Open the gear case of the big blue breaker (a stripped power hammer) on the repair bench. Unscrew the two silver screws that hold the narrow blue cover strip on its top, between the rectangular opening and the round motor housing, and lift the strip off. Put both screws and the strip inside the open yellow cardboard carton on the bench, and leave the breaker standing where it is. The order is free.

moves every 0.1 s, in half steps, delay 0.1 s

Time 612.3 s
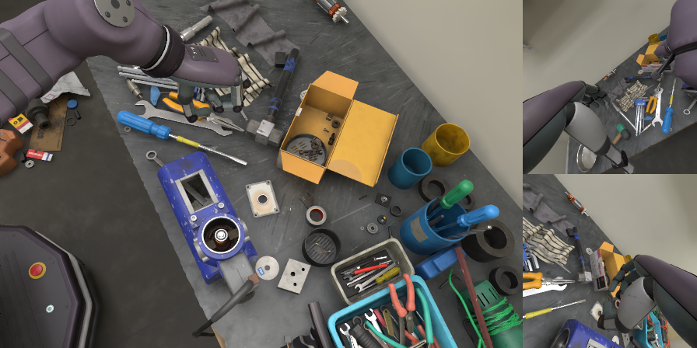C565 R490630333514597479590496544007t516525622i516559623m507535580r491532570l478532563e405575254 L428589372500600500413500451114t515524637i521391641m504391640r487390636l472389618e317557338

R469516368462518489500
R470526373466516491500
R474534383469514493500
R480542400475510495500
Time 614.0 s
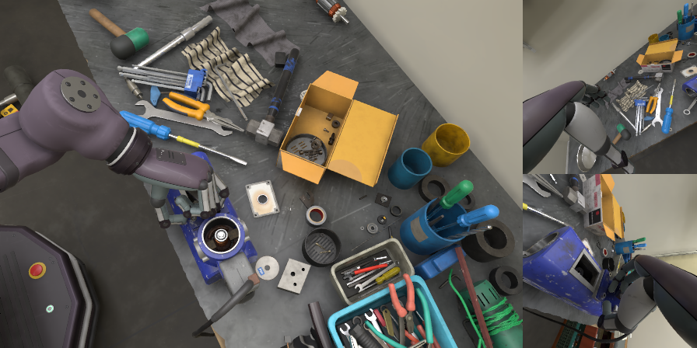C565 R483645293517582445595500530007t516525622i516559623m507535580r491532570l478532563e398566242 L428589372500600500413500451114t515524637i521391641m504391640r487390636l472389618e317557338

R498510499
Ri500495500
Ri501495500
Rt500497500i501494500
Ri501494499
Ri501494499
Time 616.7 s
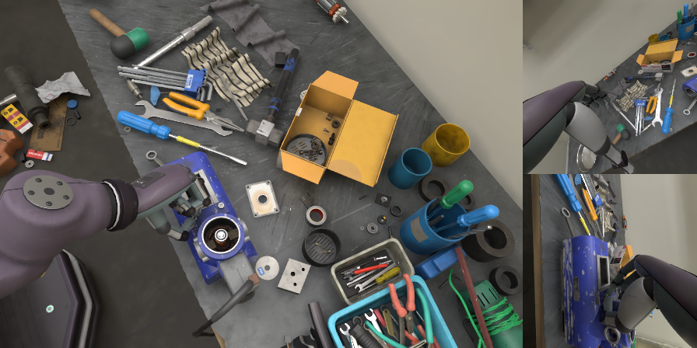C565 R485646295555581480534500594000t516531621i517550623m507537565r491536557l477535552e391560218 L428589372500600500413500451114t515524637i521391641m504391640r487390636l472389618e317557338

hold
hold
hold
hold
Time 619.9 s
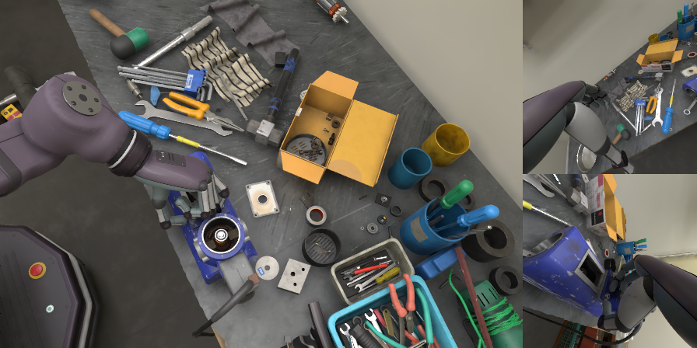C565 R483647293518582445595500530008t516525622i516561623m507535580r491532570l477531563e399566241 L428589372500600500413500451114t515524637i521391641m504391640r487390636l472389618e317557338

hold
hold
R499500497t501504500i501494500
hold
hold
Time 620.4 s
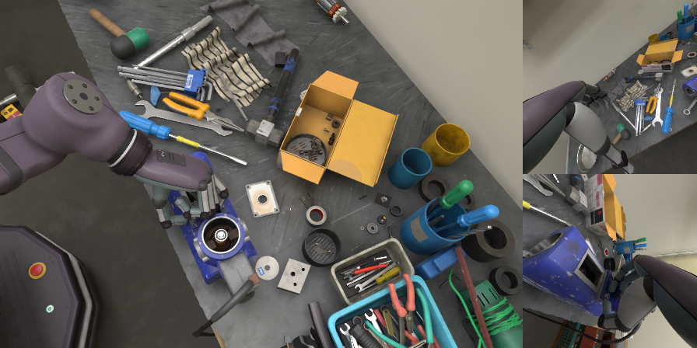C565 R483646293518582445595500530003t517528622i516558624m507535580r491532570l477531563e399566241 L428589372500600500413500451114t515524637i521391641m504391640r487390636l472389618e317557338

R499500497t500502500i500499499
Rt499498499i500497498
Rt500502498i501493496m500500497r500501498l500501498
Rt500505497i502490495m500500496r500500496l500500497
Rt501507497i502491496m500500496r500500496l500501497
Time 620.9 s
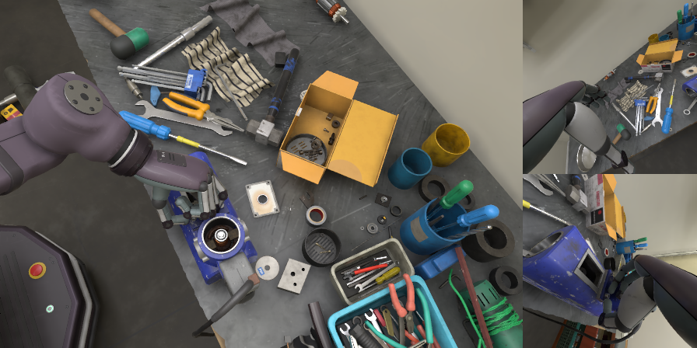C565 R483647293517582445595500530000t516529621i517554621m507535578r491533569l477532562e399566241 L428589372500600500413500451114t515524637i521391641m504391640r487390636l472389618e317557338

Rt500507498i501493498m500500496r500501496l500501497
Rm500500496r500501496l500501497
Rt500508497i501493497m500500496l500501497
Rt501509497i502492497m500500496r500501497l500501497
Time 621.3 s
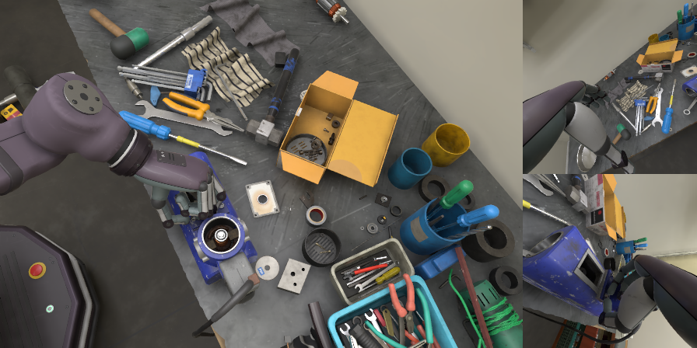C565 R483646293517582445595500530000t516529621i517552622m507535572r491533563l477533558e399566241 L428589372500600500413500451114t515524637i521391641m504391640r487390636l472389618e317557338

Rm500500496r500501497l500501497
Rm500501497r500501497l500501497
R498498499t500510496m500501498r500501497l500501497
Rm500502498r500502498l500501498
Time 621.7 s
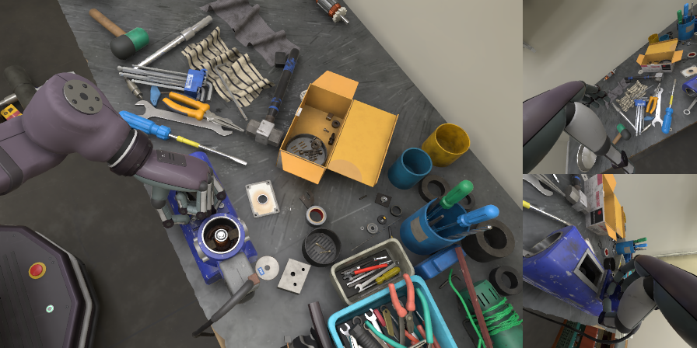C565 R483646293517582445595500530000t517529622i518552622m507535568r491535559l477534554e399566241 L428589372500600500413500451114t515524637i521391641m504391640r487390636l472389618e317557338

Rl500501499
hold
Ri500491496m500501499
hold
hold
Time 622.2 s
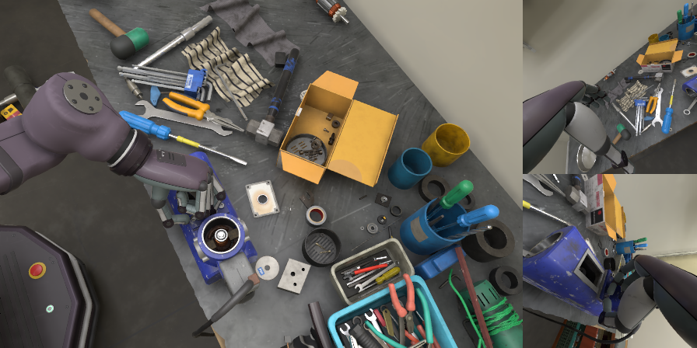C565 R483646293517582445595500530000t517529622i517552622m507538565r491536558l477535552e399566241 L428589372500600500413500451114t515524637i521391641m504391640r487390636l472389618e317557338

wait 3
R498500496500480500500i502492495
R496502495500460500500
R495502497500444500500
R495502497502438501500t500509496
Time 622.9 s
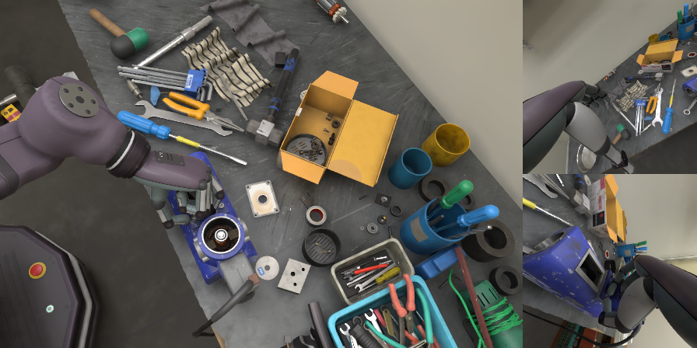C565 R483646293522582447593500538001t517529622i517552622m507538565r491536558l477535552e398565239 L428589372500600500413500451114t515524637i521391641m504391640r487390636l472389618e317557338

R495502497502436501500i501491495
R496502495502434501500
R496502495500434500500
R497502494500434500500i502491495
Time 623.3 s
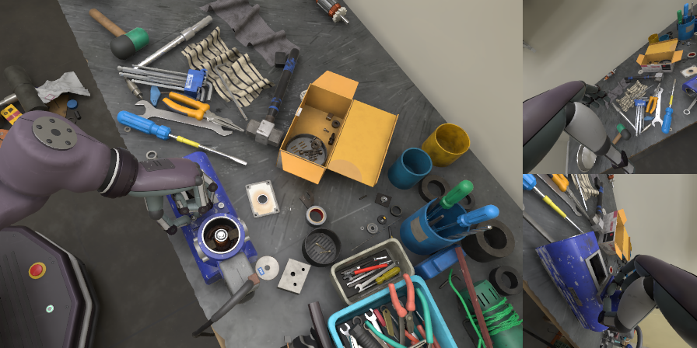C565 R484646294540582459571500570000t518532620i517552622m507538565r491536558l477535552e394561226 L428589372500600500413500451114t515524637i521391641m504391640r487390636l472389618e317557338

R494502494500434500500
R494502494502434501500
R496502495502434501500t500506498i501492496
R496502495502436501500
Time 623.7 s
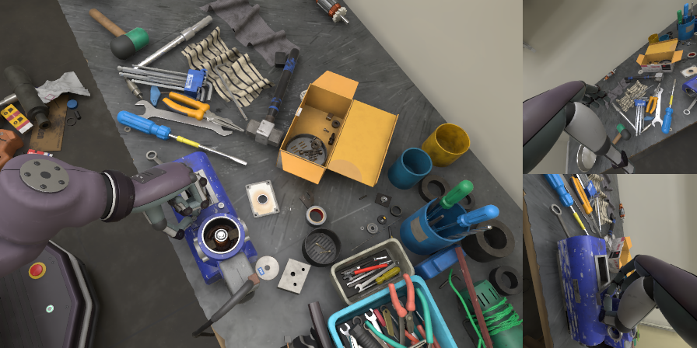C565 R484646294551582473546500589000t517532620i517552622m507538565r491536558l477535552e392560219 L428589372500600500413500451114t515524637i521391641m504391640r487390636l472389618e317557338

R496500495500454500500
hold
hold
R497500498500496500500
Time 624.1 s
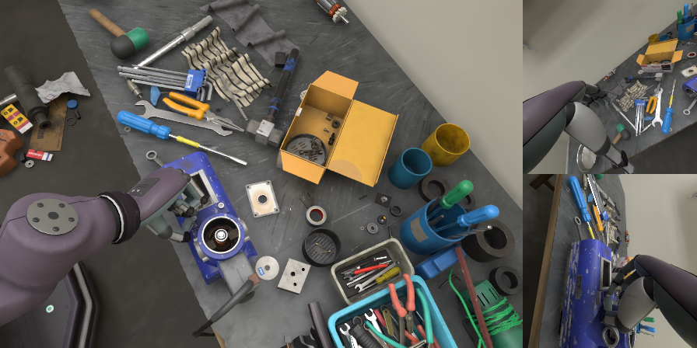C565 R484646295557582489520500598000t517532620i517552622m507538565r491536558l477535552e391560215 L428589372500600500413500451114t515524637i521391641m504391640r487390636l472389618e317557338

hold
hold
hold
Rt501503499i501496498
Rt501500500i500499500
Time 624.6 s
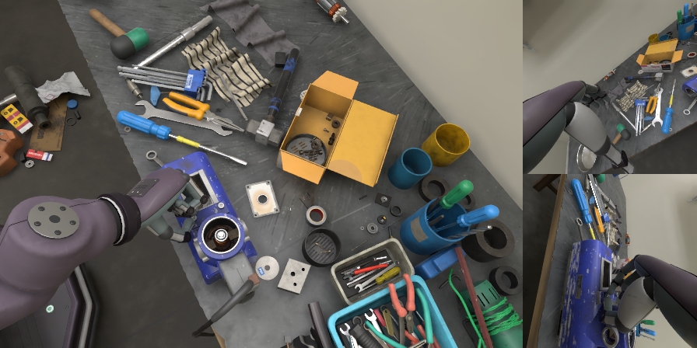C565 R484646295557582490518500598000t517532620i517552622m507538565r491536558l477535552e391560214 L428589372500600500413500451114t515524637i521391641m504391640r487390636l472389618e317557338

Rt500498500i500502500
R499500497t499495500i499504500
Rt499493501i499506500m500499504r500499503l500499502
Rt499495501i499506500m500499507r500497507l500498505
Ri499506501m500499507r500496508l500498505
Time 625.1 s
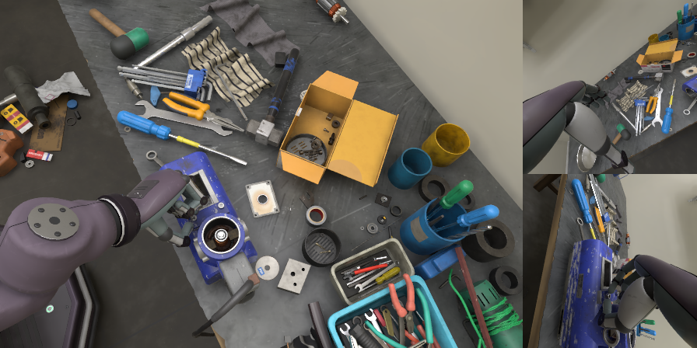C565 R484647294557582489518500598006t516526621i516557622m507537568r491535560l477535553e391560214 L428589371500600500413500451114t515524637i521391641m504391640r487390636l472389618e317557338

Rm500500507r500498507l500499506
R499498502500516500500m500499506r500499505l500499505
R501498503500544500500i500499500m500499506l500499504
R500498504500572500500i500498500r500500502
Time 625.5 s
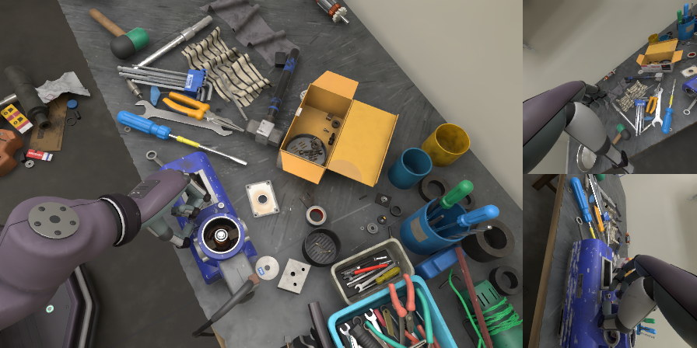C565 R484647294556582487522500598008t516525621i516561623m507536577r491532569l478533561e391560214 L428589371500600500413500451114t515524637i521391641m504391640r487390636l472389618e317557338

R501500503500590500500l500499501
R502500501500596500500i500498500
R500500500500598500500
R500500500498598499500
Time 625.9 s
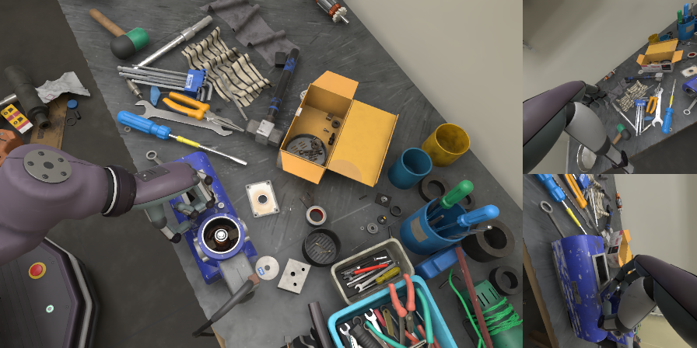C565 R484647294544582464564500577007t516525621i516559622m507535579r491532570l478531562e393561222 L428589372500600500413500451114t515524637i521391641m504391640r487390636l472389618e317557338

R500500500498600499500i500500501
R497500501498582499500t501504500i501496500
R497500501498554499500
Rt500504500i500495500
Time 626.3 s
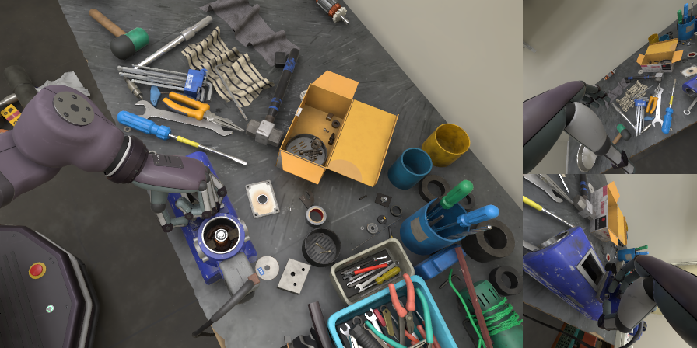C565 R483647293519582447594500534003t517528621i517557622m507535579r491532570l478531562e399566239 L428589372500600500413500451114t515524637i521391641m504391640r487390636l472389618e317557338

Rt500502500i499501500
R499500497t500502500
Rt500497500i500500501
Rt500499499i501496499m500500499r500500499l500500499
Rt500503499i501493498m500500496r500500496l500501497
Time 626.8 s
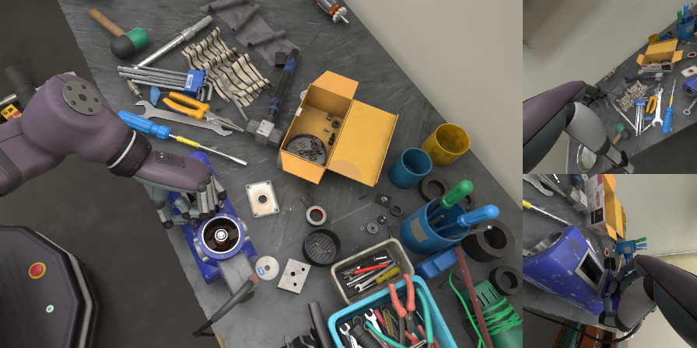C565 R483647293518582445595500530002t516529621i517556622m507535579r491532570l478531562e399566241 L428589372500600500413500451114t515524637i521391641m504391640r487390636l472389618e317557338

Rt501508498i502491496
Ri501492496m500500496r500500496l500501497
Rt501508497i501492496m500500496r500501496l500501497
Rm500500496l500501497
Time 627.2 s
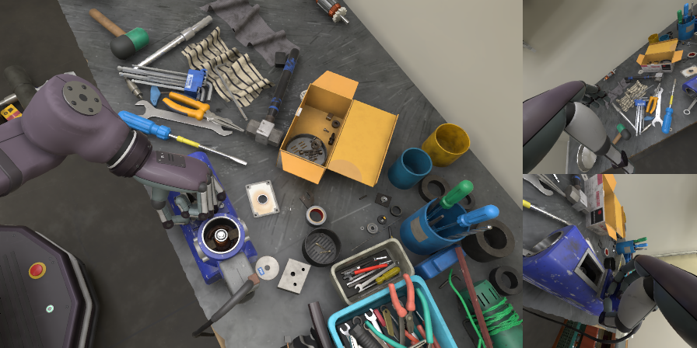C565 R483647293517582445595500530000t517530621i517553622m507535575r491532566l477533559e399566241 L428589372500600500413500451114t515524637i521391641m504391640r487390636l472389618e317557338

R498500499500490500500i502491496m500500496r500501497l500501497
R497500498500470500500m500500496r500501497l500501497
R497500498500452500500m500500496r500501497l500501497
R497500498500440500500m500501497r500501497l500501497
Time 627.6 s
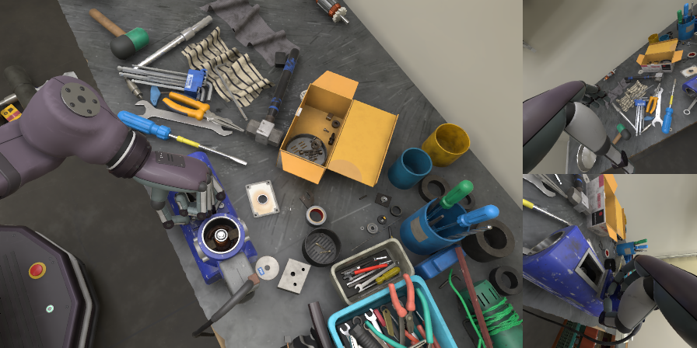C565 R483647293520582446594500534000t517530621i517553622m507535570r491534561l477534555e399566239 L428589372500600500413500451114t515524637i521391641m504391640r487390636l472389618e317557338

R495500497500436500500r500501498
R495500497500434500500m500502498r500502498l500501499
R495500497500434500500
R496500495500434500500
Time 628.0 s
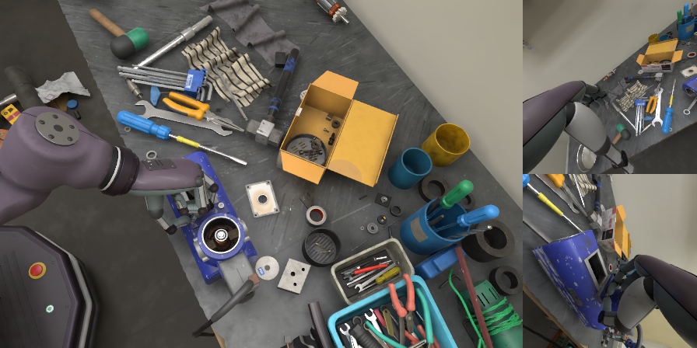C565 R483646294536582455577500563000t518530621i517553622m507537566r491536558l477535552e395562229 L428589372500600500413500451114t515524637i521391641m504391640r487390636l472389618e317557338

R496500495500434500500t500506498i501491495
R496500495502434501500
R496500495502434501500t500507498
R496500495502434501500i502491496
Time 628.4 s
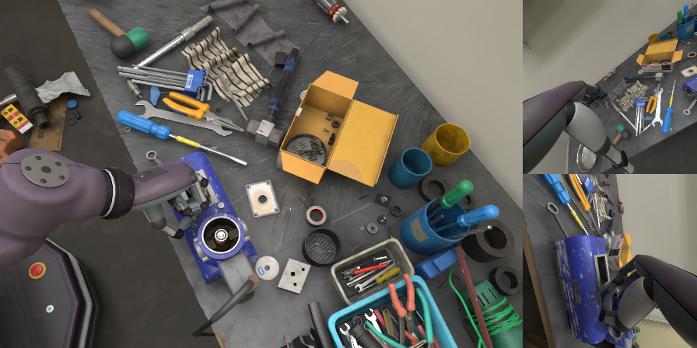C565 R484647294550582471550500586000t517532620i517552622m507538565r491537557l477536552e392561220 L428589372500600500413500451114t515524637i521391641m504391640r487390636l472389618e317557338

R496500495500444500500t500503499i501495498
Rt500500499i500500499
R498500496500482500500t500498500i499502500
Rt500495502i500504500
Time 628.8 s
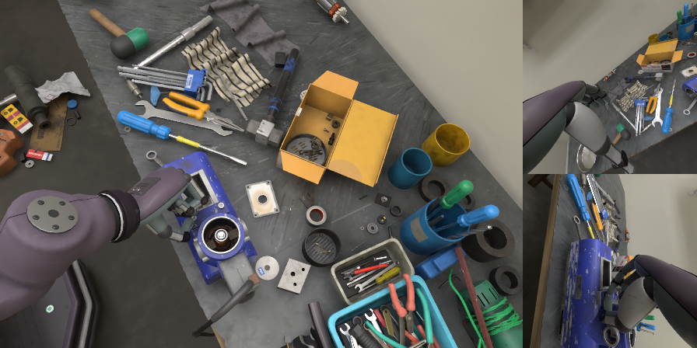C565 R484646295556582488521500598000t517532620i517552623m507538565r491537557l477536552e391560215 L428589372500600500413500451114t515524637i521391641m504391640r487390636l472389618e317557338

R498500499t500495500i500505500
Rt500496501
Rt500498499i499503500
hold
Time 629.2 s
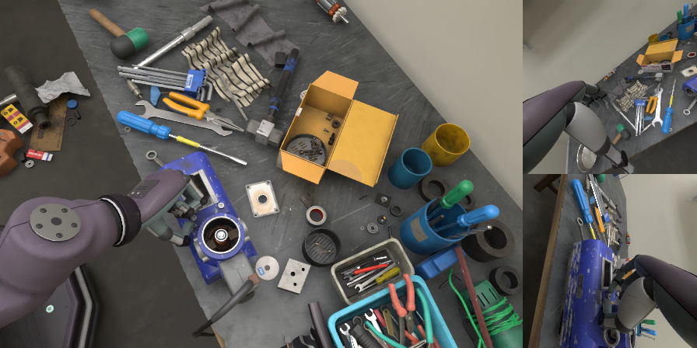C565 R484647295556582489519500598005t517527620i517556621m507538565r491537557l477536552e391560215 L428589371500600500413500451114t515524637i521391641m504391640r487390636l472389618e317557338

R499498502500516500500i499502501
R501498503500544500500
R502498504500572500500i499502502
R502498504500590500500
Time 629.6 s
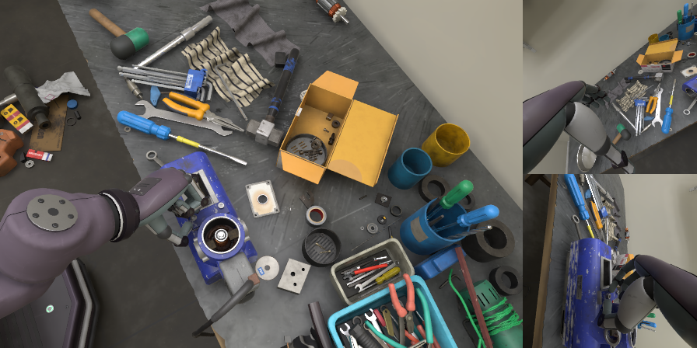C565 R484647294553582480536500593006t517527620i516558621m507538565r491537557l477536552e392560217 L428589372500600500413500451114t515524637i521391641m504391640r487390636l472389618e317557338

R501498503499596497500
R500498500498598499500
R500500500498598499500
R501500498498600499500
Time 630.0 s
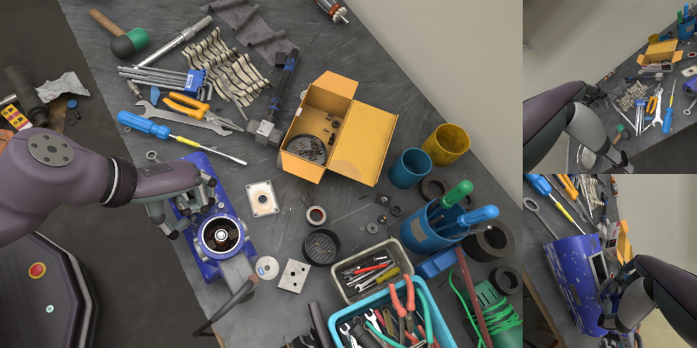C565 R484647294536583456578500563007t517527620i516559623m507538565r491537557l477536552e396562229 L428589372500600500413500451114t515524637i521391641m504391640r487390636l472389618e317557338

R498500499498582499500t500503502i500496501m499497515r500496513l500496511
R498500499498554499500i501495500
R497500498m500499511
Rt500502501i500501500l500500502
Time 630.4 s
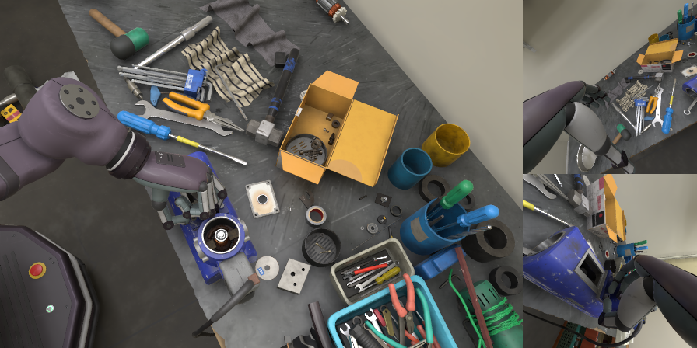C565 R483646293518582446595500532001t517529621i517556623m506534579r491532569l478532562e399566239 L428589372500600500413500451114t515524637i521391641m504391640r487390636l472389618e317557338

Rt500502500
Rt500497500i500499500
Rt500500499i500495498m500500499r500500499l500500499
Rt500504498i501491496m500500496r500500496l500500497
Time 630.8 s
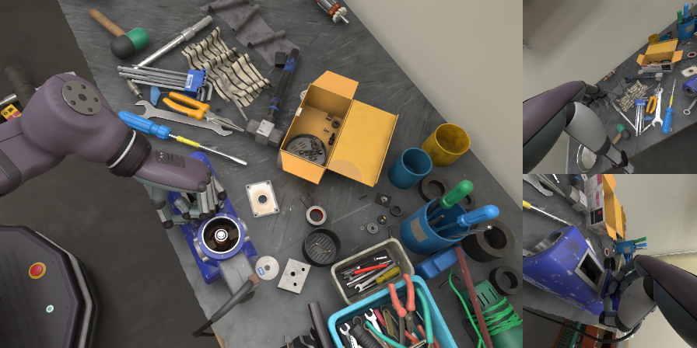C565 R483647293517582446595500530001t516529621i517555622m507535579r491533570l478532563e399566241 L428589372500600500413500451114t515524637i521391641m504391640r487390636l472389618e317557338

Rt501508497i502490495m500500496
Rt501506498i501493497m500500496r500500496l500501497
Rt501503499i501496499m500500496r500501496l500501497
Rt501504499i501495498m500500496l500501497
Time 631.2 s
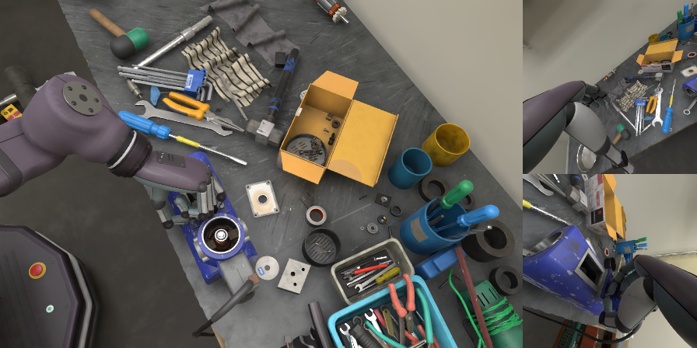C565 R483647293517582446595500530000t516530621i517553622m507535574r491533565l478533558e399566241 L428589372500600500413500451114t515524637i521391641m504391640r487390636l472389618e317557338

Rt501505498i501494497m500500496r500501497l500501497
Rt501507498i501493497m500500496r500501497l500501497
Rm500500496r500501497l500501497
Rt501508497i502492496m500501497r500501497l500501497
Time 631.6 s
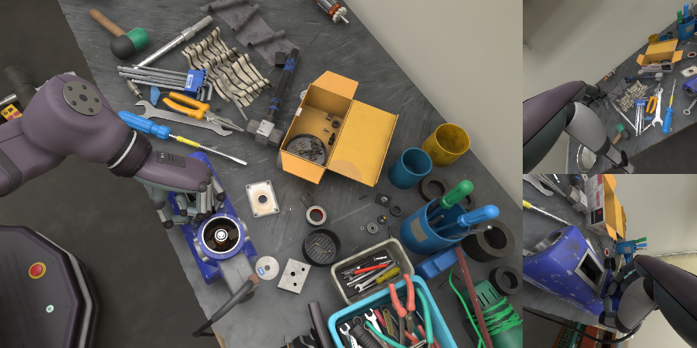C565 R483647293517582446595500530000t516530621i517553622m507535569r491534561l478534555e399566241 L428589372500600500413500451114t515524637i521391641m504391640r487390636l472389618e317557338

R498500499500498500500t501509497i502491496r500501497
R498500499500480500500m500502499r500502498l499501498
R497500498500460500500
R497500498500444500500
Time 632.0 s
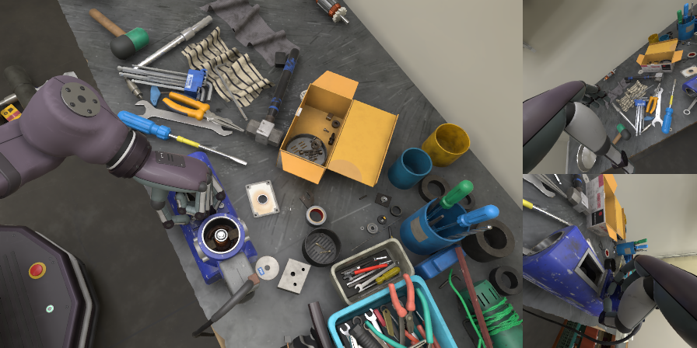C565 R483646293521582447593500538000t517530621i517553623m507537566r491536558l477535552e399565238 L428589372500600500413500451114t515524637i521391641m504391640r487390636l472389618e317557338

R497502498500438500500
R496502495500436500500
R496502495500434500500
R496502495500434500500
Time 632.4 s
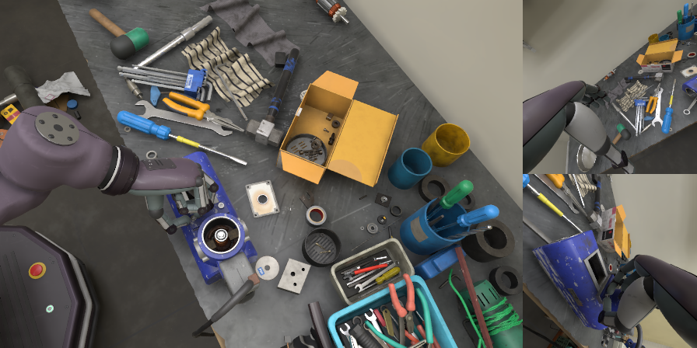C565 R483646294538582457575500567000t518532620i517553623m507537566r491537558l477535552e395562228 L428589372500600500413500451114t515524637i521391641m504391640r487390636l472389618e317557338

R497502494500434500500
R496502495500434500500
R496502495500434500500
R496502495500434500500
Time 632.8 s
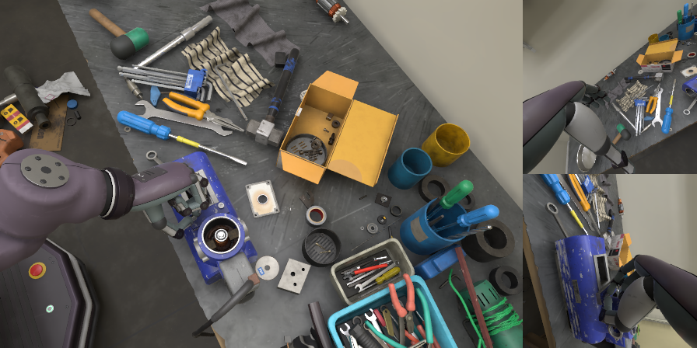C565 R484646294550582471550500586000t517533620i518552622m507537566r491537558l477535552e393561221 L428589372500600500413500451114t515524637i521391641m504391640r487390636l472389618e317557338

R499502495500436500500t500505498i501493496m500500499
R498502496502454501500t500502499i500498499m500500499
R498500496502472501500t500499500i500501500m500500501
Rt500497501i500503500m500500501
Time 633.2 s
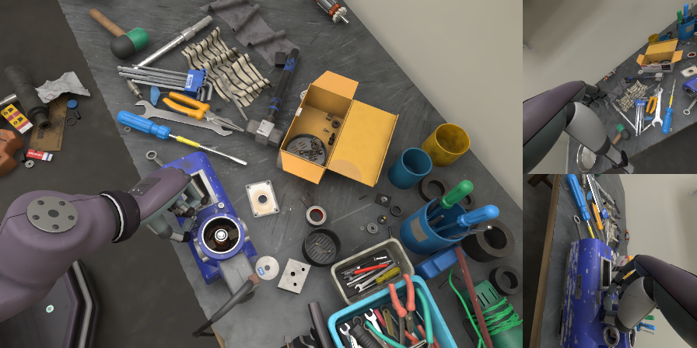C565 R484647295556582488521500598000t517533620i517552622m507537566r491537558l477535552e391560215 L428589371500600500413500451114t515524637i521391641m504391640r487390636l472389618e317557338

R498500499500496500500t500494502i500505500
Rt499493501i499506501m500498506r500498505l501498505
Rt499493501i499506501m500499507r500496508
Rt499494501i498505501m500499507r500496508l501498506
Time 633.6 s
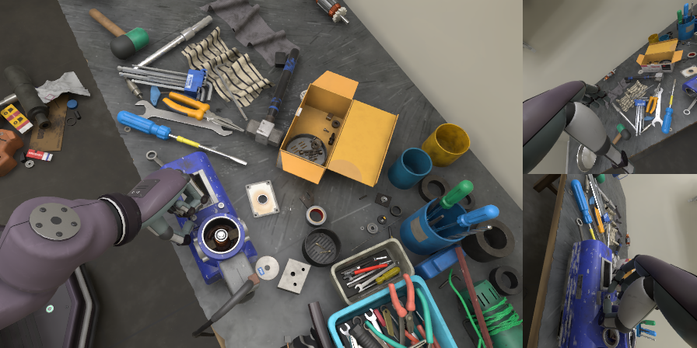C565 R484647295556582490518500598005t516527621i517557622m507536570r491535561l477534554e391560214 L428589372500600500413500451114t515524637i521391641m504391640r487390636l472389618e317557338

R499500497500506500500t500498500m500500507r500499506l500499506
R500498500500530500500t500501500i499500500r500500504l500499505
R502498501500560500500i500498500m499500504r500500503
R502498504500582500500
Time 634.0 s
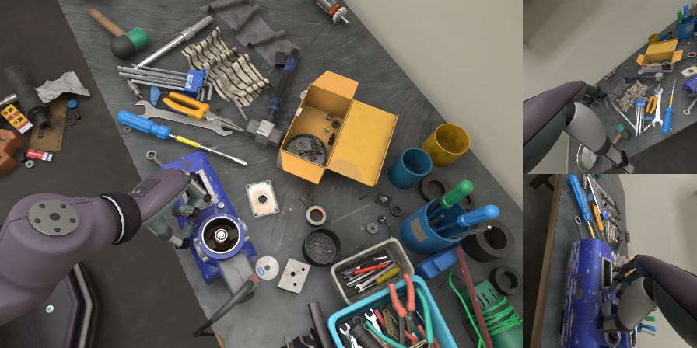C565 R484647295555582486526500597009t516524621i516561623m507535578r491533569l478532561e391560215 L428589371500600500413500451114t515524637i521391641m504391640r487390636l472389618e317557338

R503498502498594499500i500497500m500500501l500500501
R503498499498598499500
R500500500498598499500
R497500501498598499500
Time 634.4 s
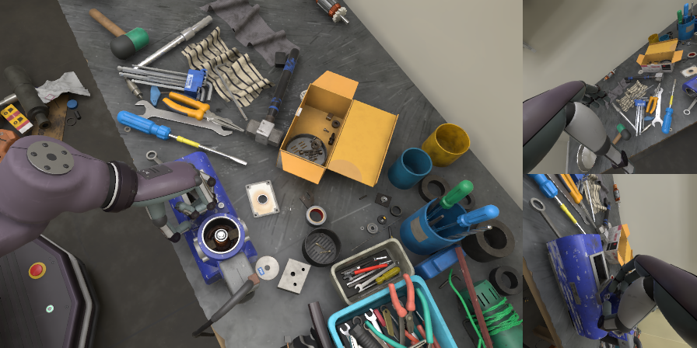C565 R484647294541582461569500572007t516525621i516558622m507535579r491532570l478532563e394561224 L428589372500600500413500451114t515524637i521391641m504391640r487390636l472389618e317557338

R498500499498592499500t501504500i501495501
R497500501498568499500
Ri500498500
R497502498t500502500i499502500
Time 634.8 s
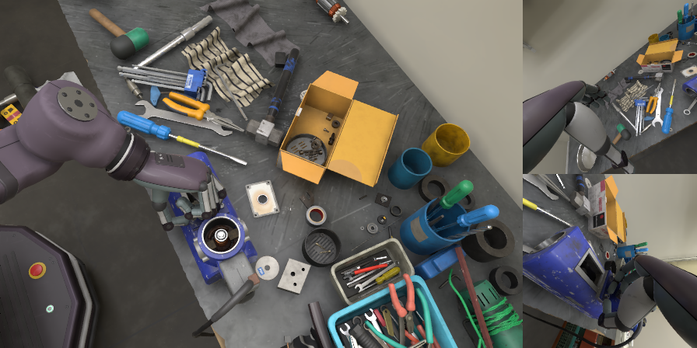C565 R483646293519582447594500533002t517528622i517555623m507535579r491532570l478532563e399566238 L428589372500600500413500451114t515524637i521391641m504391640r487390636l472389618e317557338

Rt500502500
Rt500502500
Rt500503500
R499500497500500500500t500503500
Rt500499500i500499500
R501500498t500503498i501495498m500500498r500500498l500500498
Rt501506497i502492497m500500496r500500496l500500497
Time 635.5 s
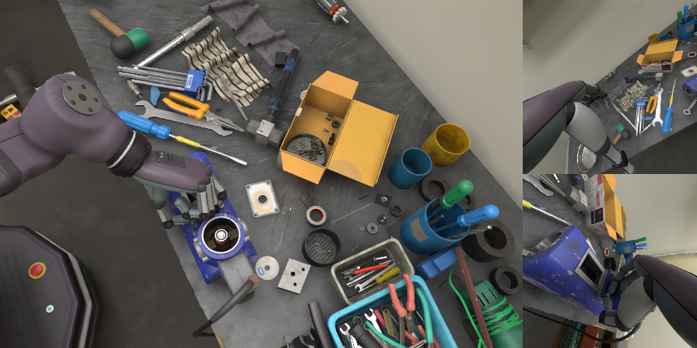C565 R483647293517582445595500530000t517531622i516557622m507535580r491532570l478532563e400566241 L428589372500600500413500451114t515524637i521391641m504391640r487390636l472389618e317557338

Rt501508496i502492496m500500496
R500500500500496500500t501509497i501493497m500500496r500501496l500501497
R498500499500480500500m500500496r500501496l500501497
R498500499500460500500m500500496l500501497
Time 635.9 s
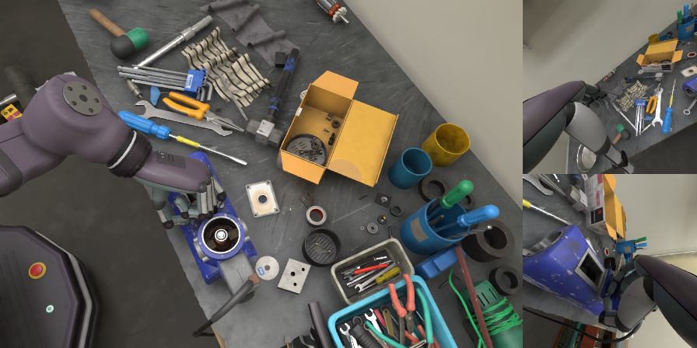C565 R483647293518582445595500531000t517531621i517554621m507535574r491533565l478533558e399566240 L428589372500600500413500451114t515524637i521391641m504391640r487390636l472389618e317557338

R497500498500444500500m500500496r500501497l500501497
R498500496500438500500m500500496r500501497l500501497
R498500496500434500500
R498500496500434500500m500501497r500501497l500501497
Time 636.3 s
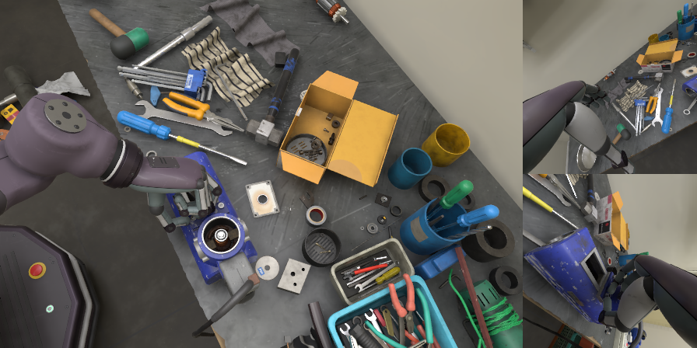C565 R483647293530582451585500552000t517531621i517554622m507535569r491534561l478534555e397564233 L428589372500600500413500451114t515524637i521391641m504391640r487390636l472389618e317557338

R498500496500434500500
R500500496500434500500
R500500496503434499500t499508497m500501499r500501499l499501499
R500502496503434499500t498506498
